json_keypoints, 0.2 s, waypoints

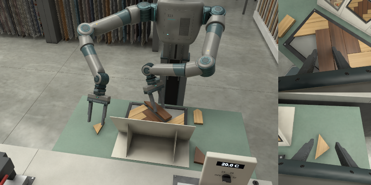R 723 -427 901, 49 -7 -87, -14 -99 0, 77. L 543 -65 907, 33 34 -88, 71 -70 0, 54. Base. Camera 1749 7 1953, -78 -13 -61, -17 99 0
{"right": {"points": [664.0, -418.9, 1005.4, 730.0, -379.1, 901.5, 716.5, -474.8, 901.2]}, "left": {"points": [503.2, -105.7, 1012.5, 569.1, -91.4, 906.7, 516.8, -39.4, 906.8]}, "base": [0.0, 0.0, 0.000]}

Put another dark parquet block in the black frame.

{"right": {"points": [664.0, -418.9, 1005.2, 730.0, -379.2, 901.3, 716.5, -474.8, 901.1]}, "left": {"points": [502.9, -106.8, 1009.6, 566.9, -90.7, 903.8, 518.9, -42.8, 903.7]}, "base": [-0.1, -0.2, -0.001]}
